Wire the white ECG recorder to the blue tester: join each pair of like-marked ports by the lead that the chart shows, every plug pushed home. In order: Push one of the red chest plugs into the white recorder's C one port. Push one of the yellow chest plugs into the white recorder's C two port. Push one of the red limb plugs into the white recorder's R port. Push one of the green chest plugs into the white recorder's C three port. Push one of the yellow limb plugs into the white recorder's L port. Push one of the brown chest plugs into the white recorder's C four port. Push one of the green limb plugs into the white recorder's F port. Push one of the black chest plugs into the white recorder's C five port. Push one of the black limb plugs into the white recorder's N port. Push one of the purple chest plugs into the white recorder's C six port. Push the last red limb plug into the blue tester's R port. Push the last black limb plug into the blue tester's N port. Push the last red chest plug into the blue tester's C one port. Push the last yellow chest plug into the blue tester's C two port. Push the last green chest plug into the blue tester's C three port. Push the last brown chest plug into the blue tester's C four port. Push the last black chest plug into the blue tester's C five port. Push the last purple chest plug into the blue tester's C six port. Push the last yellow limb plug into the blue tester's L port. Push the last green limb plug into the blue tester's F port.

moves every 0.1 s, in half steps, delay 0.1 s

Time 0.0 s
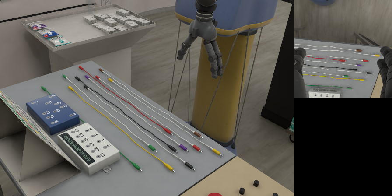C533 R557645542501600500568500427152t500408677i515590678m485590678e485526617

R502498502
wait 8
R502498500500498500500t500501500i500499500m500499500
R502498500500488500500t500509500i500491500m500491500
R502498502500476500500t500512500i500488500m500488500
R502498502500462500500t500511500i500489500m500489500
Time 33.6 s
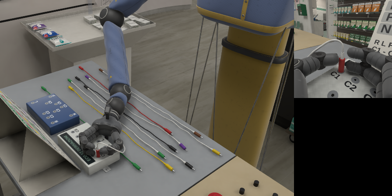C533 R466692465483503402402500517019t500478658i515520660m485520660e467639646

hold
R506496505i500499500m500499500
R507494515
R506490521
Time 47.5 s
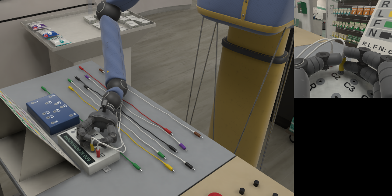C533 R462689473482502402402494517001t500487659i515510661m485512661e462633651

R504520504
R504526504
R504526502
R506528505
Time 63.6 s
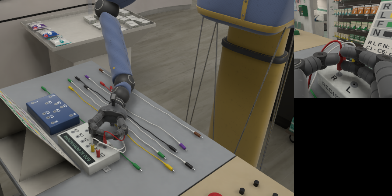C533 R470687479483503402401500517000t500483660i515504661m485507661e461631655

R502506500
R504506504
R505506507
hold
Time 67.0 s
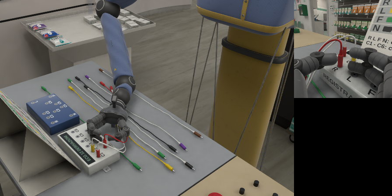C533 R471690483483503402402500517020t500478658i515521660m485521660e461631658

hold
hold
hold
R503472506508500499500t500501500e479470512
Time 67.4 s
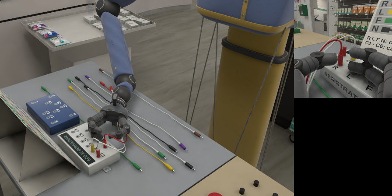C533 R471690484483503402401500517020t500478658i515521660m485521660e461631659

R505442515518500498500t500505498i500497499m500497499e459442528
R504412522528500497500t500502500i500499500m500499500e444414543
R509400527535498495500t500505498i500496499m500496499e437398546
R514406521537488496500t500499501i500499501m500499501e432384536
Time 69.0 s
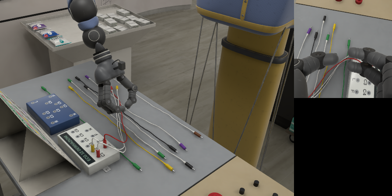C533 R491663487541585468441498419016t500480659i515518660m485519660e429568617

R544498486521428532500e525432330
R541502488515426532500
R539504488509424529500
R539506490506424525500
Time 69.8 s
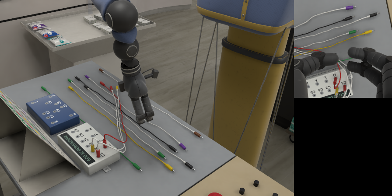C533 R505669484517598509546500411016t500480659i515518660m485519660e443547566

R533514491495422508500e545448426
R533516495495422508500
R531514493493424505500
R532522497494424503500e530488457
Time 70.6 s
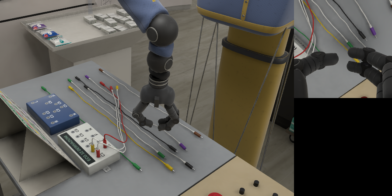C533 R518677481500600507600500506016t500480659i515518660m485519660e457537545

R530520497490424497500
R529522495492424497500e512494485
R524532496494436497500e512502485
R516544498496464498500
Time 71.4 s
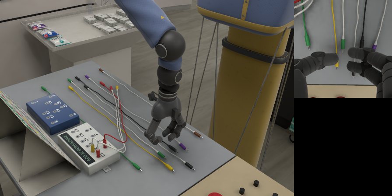C533 R523689480500600500580500561016t500480659i515518660m485519660e460541542

hold
hold
R497528506500498500500
R491558513500494500500
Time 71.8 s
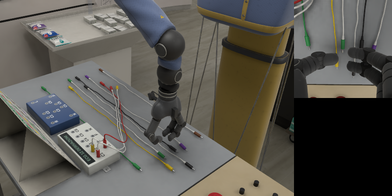C533 R523690480500600500579500561016t500480659i515518660m485519660e460542542

R488578517500494500500e502552502
R488576515500494500500
R495564512
R500544504e497550512
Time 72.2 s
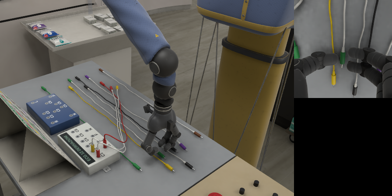C533 R521707483500600501577499564016t500480659i515518660m485519660e460553542

R504520500e497536510
hold
hold
R504504502
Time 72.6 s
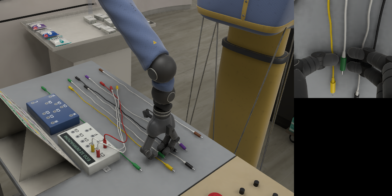C533 R520709483500600500577500564015t500480657i515518660m485519660e460556544

Rt500499502i500496500m500496500
Ri500495500m500495500
Ri500495500
Ri500495500m500495500
Ri500495500m500495500
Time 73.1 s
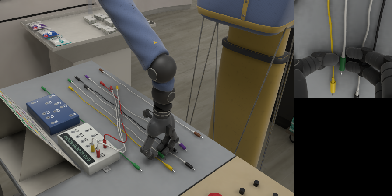C533 R520709483500600500577500564011t500480657i515513660m485514660e460556544

Ri500495500m500495500
Ri500495500m500495500
Ri500495500m500495500
Ri500495500m500501500
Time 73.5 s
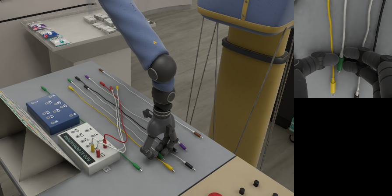C533 R520709483500600500577500564006t500480657i515508660m485509660e460556544

Rt500504500i500498499m500498499
R504502500i500498498
R504484502m500497499
R504462504500504500500t500504500m500497499
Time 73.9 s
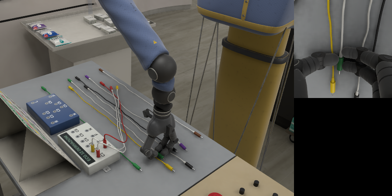C533 R521708483500600500577500564004t500481658i515507660m485509660e459556544

R495440510500524500500t500504499i500497499m500497499
R488428517500546500500m500496499
R482424520502564500500t500505498i500496498m500495498e466474539
R478430520504576500500i500495498e470476535
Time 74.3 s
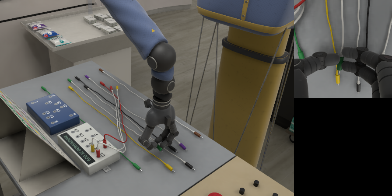C533 R518696486500600499589500545002t500482658i515506660m485508660e453550551

R471440511506580501500t500506497m500495497e479484526
R466452501510580501500e484496523
R461462492514580499500t500507496i500494497m500494497e488502517
R459470488514580497500e491506513
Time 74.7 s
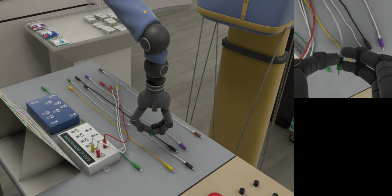C533 R511684488501600504599500488002t500482659i515506660m485507660e449547556

R457470486515582495500
R457470486515580493500t500509496i500494496m500493497e486508523
R455472488513580491500e486486521
R455472486509580489500e479488532
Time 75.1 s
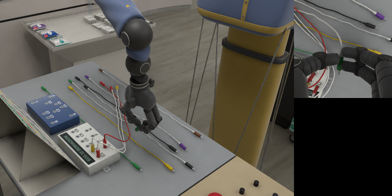C533 R502679485511599512575500434001t500483659i515506660m485507660e446547561

R455470486507580487500t500510494i500492495m500492495
R455476492508578483500e463548573
R449476491506578478500
R446482495505576472500t500511494i500491495m500491495
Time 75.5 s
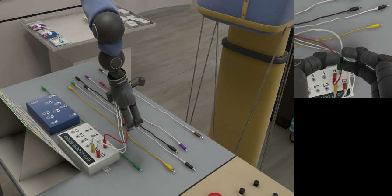C533 R492673482527596507526500403001t500483659i515506661m485507661e438553575

R444480493499574468500
R446488497495572465500t500512493i500490494m500490494
R444492499490572461500
R444494501482570460500t500513492m500489494e479580655
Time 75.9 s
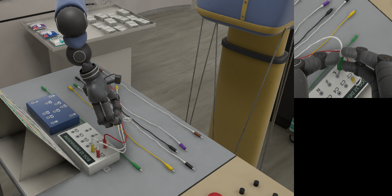C533 R480670480548587486472501404001t500483659i515506661m485507661e431566601

R445498503476564461500e490580660
R449498503473560465500t500514491i500489493m500489493e501578651
R454500501471558471500
R460498500468554475500
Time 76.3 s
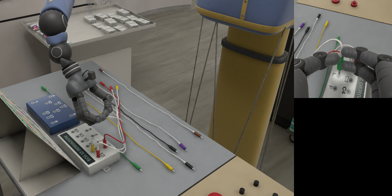C533 R468669479554568451432501427001t500483659i515506661m485507661e431581631

R464500500468552479500t500515490i500488492m500487492
R468506501468546481500
R474514501464542482500
R478520500461540486500t500517489i500487491e545578573
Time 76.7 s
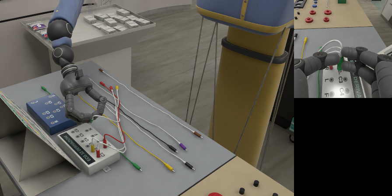C533 R459669479540548422411501454001t500483659i515506661m485507660e438595653

R490534501461534486500
R498548502457528488500m500486492
R504556500457522490500
R506552501461518492500t500519488i500485490m500484490
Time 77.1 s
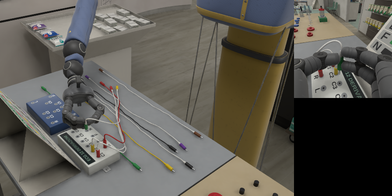C533 R455676479525521405403501475001t500483659i515505661m485507661e449614660

R508542501468514495500
R508524501482510498500
hold
hold
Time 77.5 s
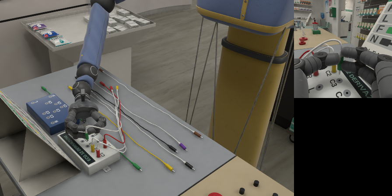C533 R455683479518504402402500482001t500483659i515506661m485508661e456624660

hold
hold
R504510502
R501520506e505506492
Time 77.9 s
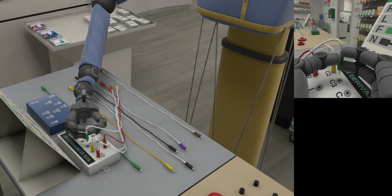C533 R455683479517503402401500483001t500483659i515506661m485508661e457625660

R502520502e503506490
R503510494
R507508493
R505506494
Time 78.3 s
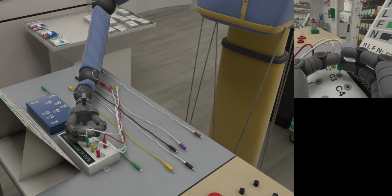C533 R455687479517503402402500483001t500483659i515506661m485508661e457626658

R504508498
R504508500
R503508506500500502500
R503506512t500520487i500484489m500483490
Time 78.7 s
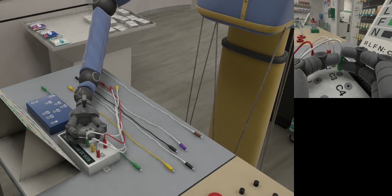C533 R455689478517503402401500483001t500483659i515506661m485508661e458627657

R503506510
hold
hold
hold
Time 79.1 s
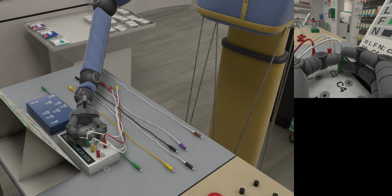C533 R455690479517503402402499483000t500484660i515505661m485508661e458627658

hold
R504506504
R504512504
R502518504
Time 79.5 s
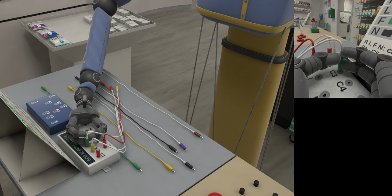C533 R455690479517502402401499483000t500484660i515505661m485508661e459628658

R502520504
R504522504
R504518504
hold
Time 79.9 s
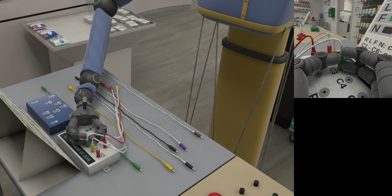C533 R455691479517504402402499483000t500484660i515506661m485508661e459628657

hold
R504510504
R504504504
R504502504
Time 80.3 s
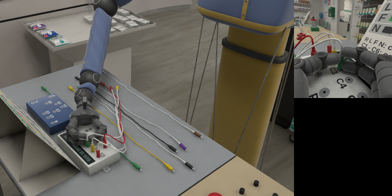C533 R455691479517504402402499483000t500484660i515505661m485508661e458628657

hold
hold
hold
R504502504
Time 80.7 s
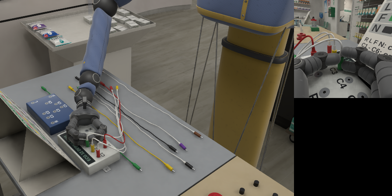C533 R455691479517504402402499483000t500484660i515506661m485508661e458628658

hold
hold
hold
Rt500520487i500483490m500482489
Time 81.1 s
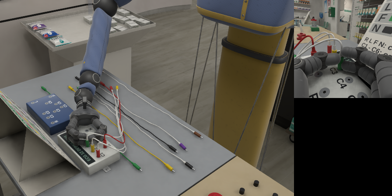C533 R455691479517504402402499483000t500484660i515505661m485508661e458628658

Rt500516490i500489492m500487491
Rt500506495i500502497m500500496
Rt500496499i500513499m500511498
Rt500494499i500514499m500513498
Rt500492500i500514501m500513500
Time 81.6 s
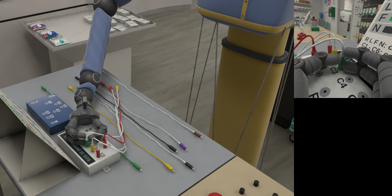C533 R455692480517504402402499482011t500481658i515514659m485515659e458627658

Rt500496501i500507501m500506501
Rt500499500i500502500
Rm500499500
R501496510m500499500
R500494520
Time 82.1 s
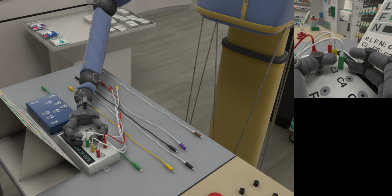C533 R455692480517505402402499483021t500478658i515521660m485521660e458627658

R497492526
R498490524
R501492514
hold
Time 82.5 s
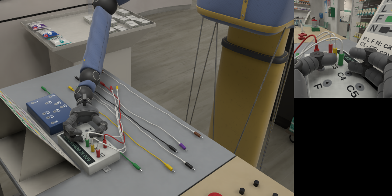C533 R454691485517503402401499483021t500478658i515521660m485521660e458626662

hold
hold
hold
hold
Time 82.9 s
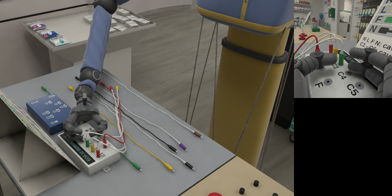C533 R454690485517503402402499483021t500478658i515521660m485521660e458626662

R502496502e496496496
hold
hold
R502500502
hold
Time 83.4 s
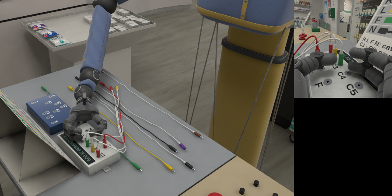C533 R454690485517503402402499483021t500478658i515521660m485521660e458625662

hold
R503472506508500503500t500501500m500499500
R501444514518500504500t500505498i500496499m500496499
R498412522528500505500t500502499i500498499m500498499
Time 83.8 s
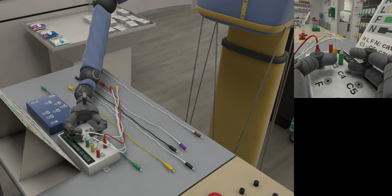C533 R454687486517507402401499483020t500478658i515521660m485520660e455620666

R499398526533498507500t500506497i500495498m500495498
R508406519537488510500t500500501i500499500m500499500
R519426508537476510500t500503499i500497499m500497499
R524440500537470510500t500497502i500502501m500502501
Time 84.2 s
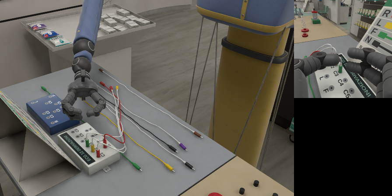C533 R455669490520530407402498478012t500482657i515517659m485517659e444600672

R531462493535462511500i500502501m500502501
R538480484533456513500
R542490478533452515500t500499501i500501501m500501501
R549490477532450519500
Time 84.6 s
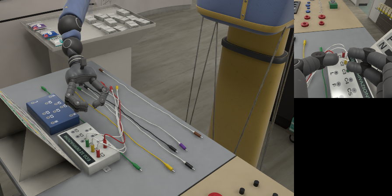C533 R462664489539553425412498453016t500480658i515518659m485518660e436589657

R551490477532448521500
R553490475530446525500e473438343
R557488473529442529500
R561488472529438535500
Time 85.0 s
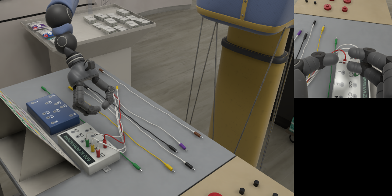C533 R472664485551573454435498424016t500480659i515519660m485518660e430578627

R567490470524434539500
R567494470520432540500
R567498472514430540500e535428323
R565500474509428535500e544434340
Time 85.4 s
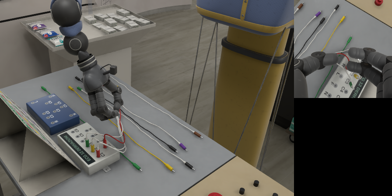C533 R485664480542590488477498403016t500480659i515519660m485518660e434564592

R565504476503426530500e550448354
R563508476499424526500e553434369
R558512478498424522500e559400373
R554512479496426516500e561394389
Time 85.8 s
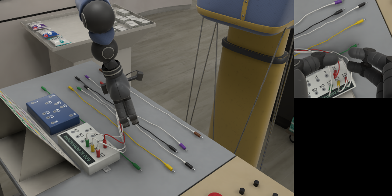C533 R497666476524597507531499405016t500480659i515519660m485518660e444549565

R552514481495426512500e558428403
R550520487495424510500
R548516485493422507500
R550516483491422505500e546482442
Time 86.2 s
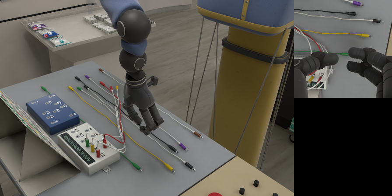C533 R507670472510599513577500436016t500480659i515519660m485518660e455537547

R552520485491424505500e545482446
R552518485492424503500e541496456
R552518483492424501500e534504463
R550520485490424501500
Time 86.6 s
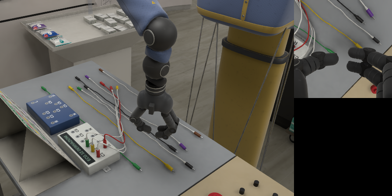C533 R517675469502600510599500488016t500480659i515519660m485518660e464535538

R548518485490424499500
R548522487490424497500
R548526487490426497500e529500475
R537534490492440497500e524504478
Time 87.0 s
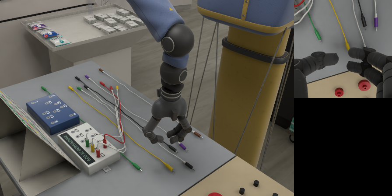C533 R526680465499600503590500543016t500480659i515519660m485518660e470534532

R523544494496468498500e515524485
R508542499498490500500
R502522500
R502502500
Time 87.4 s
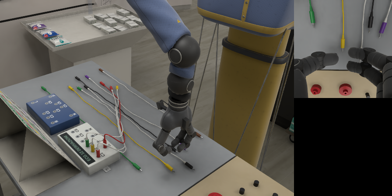C533 R530688464499600500579500561016t500480659i515519660m485518660e472538529

hold
hold
hold
R495528506500498500500
